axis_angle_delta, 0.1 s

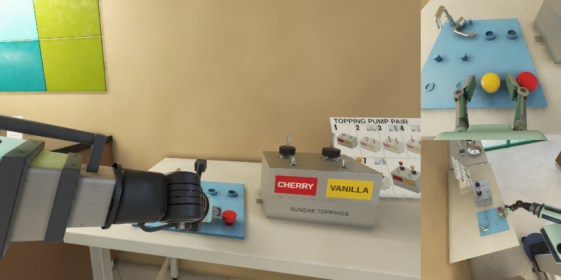R 412 498 815, 0 80 -59, 100 0 0, 62. Base. Camera 507 38 1100, -16 97 -19, 99 16 1

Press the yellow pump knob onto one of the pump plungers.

position: 0.0 0.0 -0.1; rotation: -0.56 -0.61 0.56 0.2; gripper: 2.2
base: 0.0 0.0 0.0
